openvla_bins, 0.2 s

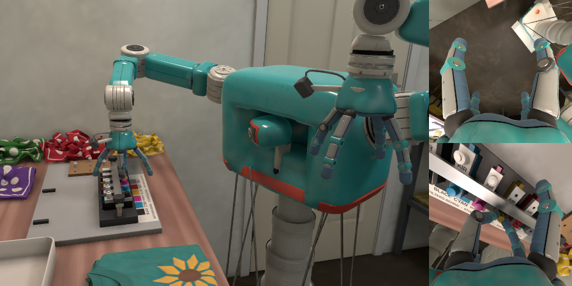R -258 84 1062, -3 96 29, -10 -29 95, 8, tips 0 -10 123, 75 0 122, 0 11 123, -75 0 122. L 210 27 558, -3 96 29, -64 -24 73, 126, tips 0 73 123, 73 0 123, 0 -73 123, -73 0 123. Base. Camera 488, 3 -95 -30

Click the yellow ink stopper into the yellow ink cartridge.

128 128 128 128 128 128 23 128 127 128 128 128 128 128 131 128 128 128 128 128 128 128 128 128 128 255 128 128 128 128 128 128 128 128 128 128 128 128 128 128 128
